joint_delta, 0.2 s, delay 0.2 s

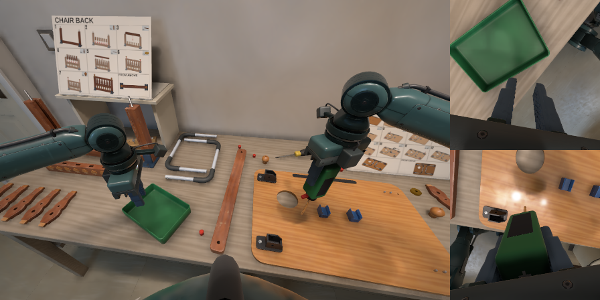R joints 84 57 -75 117 92 -101 44, 398 -232 265, 0 0 -100, 28 -96 0, 42. L joints 77 57 -81 118 83 -92 164, 396 229 189, -1 0 -100, -97 -23 1, 23. Torso joints 394. Base. Head 0 40. Camera 115 0 592, 77 0 -64, 0 -100 0

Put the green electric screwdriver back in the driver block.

R501501501501501499500490 L500500500501500500501500 B506436426
